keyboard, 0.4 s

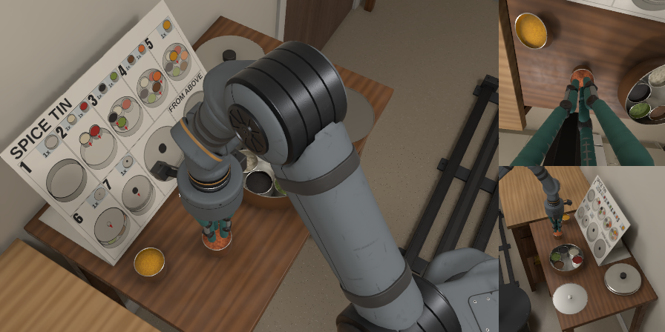R -57 849 396, 0 100 0, -36 0 93, 12. Camera 914, 0 85 53, 100 0 0

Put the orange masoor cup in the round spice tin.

> f19
